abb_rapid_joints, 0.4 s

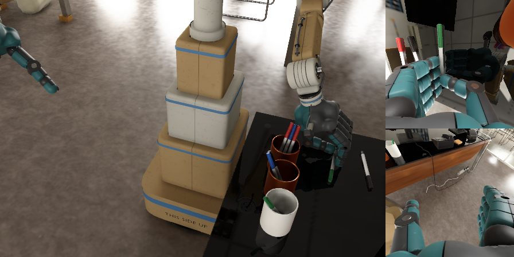R joints 11 36 86 74 -62 28, 592 -314 248, 54 55 -64, 78 -61 13, 156, tips 0 -96 181, 43 93 184, 14 93 184, -14 93 184, -43 93 184. L joints -17 13 95 -14 -76 89, 262 470 8, 3 45 -89, -4 -89 -45, 0, tips 0 -10 166, 43 -35 185, 14 -35 185, -14 -35 185, -43 -35 185. Torso joints 656. Camera 1067 342 744, -69 -26 -68, -35 94 0
T_ROB_R: MoveAbsJ [11.1,35.9,85.7,73.7,-62.4,28.0], vmax, fine, tool0;
T_ROB_R: g_MoveTo 156.4;
T_ROB_R: Set_thumb [0.0,-95.8,180.6];
T_ROB_R: Set_index [42.7,92.8,183.7];
T_ROB_R: Set_middle [14.2,92.8,183.7];
T_ROB_R: Set_ring [-14.2,92.8,183.7];
T_ROB_R: Set_little [-42.7,92.8,183.7];
T_ROB_L: MoveAbsJ [-17.2,13.2,94.7,-14.0,-75.7,89.4], vmax, fine, tool0;
T_ROB_L: g_MoveTo 0.0;
T_ROB_L: Set_thumb [0.0,-10.0,166.4];
T_ROB_L: Set_index [42.7,-34.8,185.1];
T_ROB_L: Set_middle [14.2,-34.8,185.1];
T_ROB_L: Set_ring [-14.2,-34.8,185.1];
T_ROB_L: Set_little [-42.7,-34.9,185.1];
Set_torso [655.8];

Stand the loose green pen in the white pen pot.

T_ROB_R: MoveAbsJ [11.2,35.9,85.7,73.7,-62.5,28.1], vmax, fine, tool0;
T_ROB_L: MoveAbsJ [-17.2,13.2,94.4,-13.4,-75.3,89.5], vmax, fine, tool0;
T_ROB_L: Set_thumb [0.0,-14.6,161.5];
T_ROB_L: Set_index [42.7,-17.0,180.5];
T_ROB_L: Set_middle [14.2,-17.0,180.5];
T_ROB_L: Set_ring [-14.2,-17.1,180.5];
T_ROB_L: Set_little [-42.7,-17.0,180.5];
